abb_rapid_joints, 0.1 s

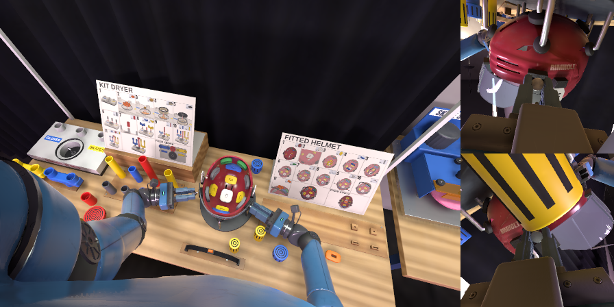R joints -3 -1 57 101 -69 80, 426 5 130, 36 93 -7, -82 35 45, 17. L joints 44 17 32 72 -104 47, 423 257 133, 37 -93 -7, 93 37 -1, 17. Torso joints 837. Base. Head 14 56. Camera 99 18 971, 54 14 -83, 25 -97 0
T_ROB_R: MoveAbsJ [-2.6,-1.5,56.6,100.7,-68.6,80.4], vmax, fine, tool0;
T_ROB_R: g_MoveTo 17.2;
T_ROB_L: MoveAbsJ [43.7,17.1,32.4,72.3,-103.5,46.9], vmax, fine, tool0;
T_ROB_L: g_MoveTo 17.3;
Set_torso [836.6];
Set_base [0.0,0.0,0.0];
Set_head [14.3,55.9];

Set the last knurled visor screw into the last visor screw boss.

T_ROB_R: MoveAbsJ [-2.6,-1.5,56.6,100.7,-68.6,80.5], vmax, fine, tool0;
T_ROB_R: g_MoveTo 0.0;
T_ROB_L: MoveAbsJ [43.1,16.6,33.0,72.8,-103.1,47.1], vmax, fine, tool0;
T_ROB_L: g_MoveTo 8.2;
